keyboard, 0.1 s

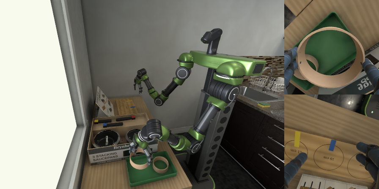R -33 555 1377, 0 100 0, 60 0 -80, 90, tips 0 -54 145, 12 53 147, -12 53 147. L 7 623 539, -1 100 0, -87 -1 50, 111, tips 0 64 147, 12 -65 147, -12 -65 147. Base. Camera 768, 1 40 92, 100 -3 0

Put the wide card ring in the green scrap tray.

L> x15
